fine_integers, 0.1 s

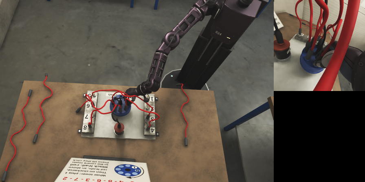R 697 -290 958, 33 3 -94, 26 -96 6, 9, tips 13 26 106, 18 47 106, 2 48 106, -8 33 55, -18 33 50. Base. Camera 1123 -90 2069, -42 -16 -90, -50 86 8
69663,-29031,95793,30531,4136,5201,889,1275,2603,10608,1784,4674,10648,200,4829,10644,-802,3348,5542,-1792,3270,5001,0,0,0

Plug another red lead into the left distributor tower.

69644,-28853,94900,30562,4169,5112,0,1171,5615,9304,1690,3870,10376,371,3681,10134,-802,3353,5463,-1745,3264,4974,-5,3,2
